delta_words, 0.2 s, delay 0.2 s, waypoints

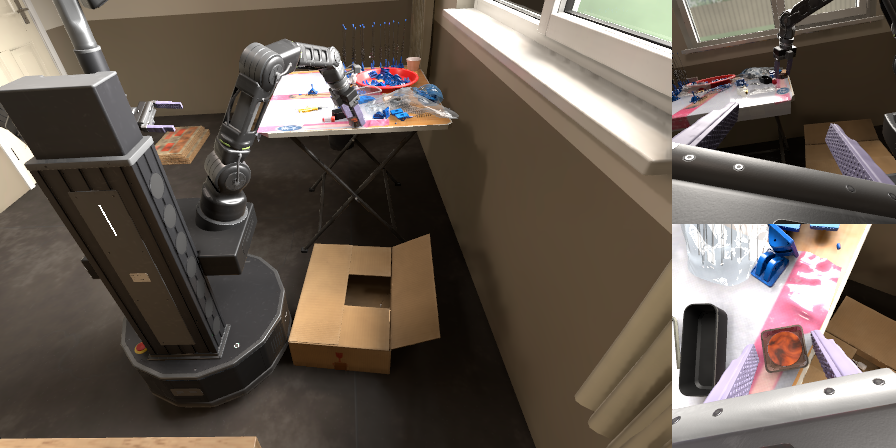R 43 552 1342, 34 91 25, 58 0 -81, 68. L -646 504 1347, 100 7 -2, -5 38 -93, 110. Camera 1296, -4 62 79, 100 6 0

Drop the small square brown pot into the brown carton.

R away 1 tipaway 0 close 52 L up 1 near 1 tipaway 0
